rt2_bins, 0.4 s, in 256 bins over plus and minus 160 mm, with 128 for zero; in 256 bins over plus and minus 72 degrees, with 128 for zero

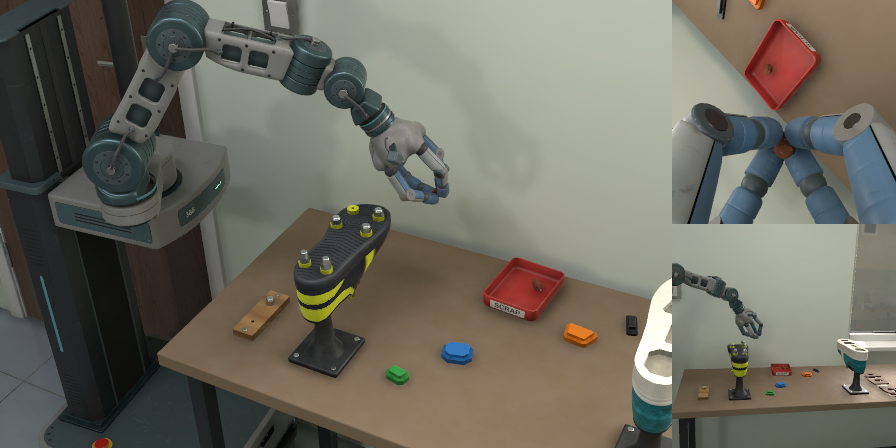R 675 41 233, 56 17 -81, -81 34 -49, 10, tips 0 -15 156, 15 0 156, 0 14 157, -14 0 156. Base. Camera 1162 -1353 1157, -37 74 -56, 91 41 -5

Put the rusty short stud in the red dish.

0 192 149 81 139 118 120 255 128 128 128 129 129 129 128 128 128 127 129 129 128 128 128
